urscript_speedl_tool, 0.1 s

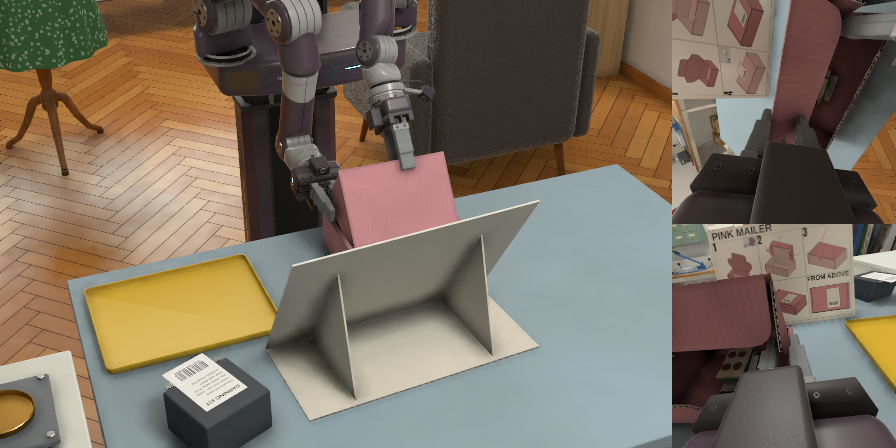R -16 939 1574, 39 18 -90, -91 -5 -40, 18. L 110 868 1619, 21 79 -58, -27 61 74, 36. Base. Camera 1044, -1 52 85, 100 2 0

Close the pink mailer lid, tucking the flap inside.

speedl(in_tool([0.003, -0.001, -0.029, 0.00, 0.00, 0.00]), a=5) # right
rq_move(205) # right
speedl(in_tool([0.000, 0.000, 0.000, 0.00, 0.00, 0.00]), a=5) # left
rq_move(161) # left
set_base([0.000, 0.000, 0.00])
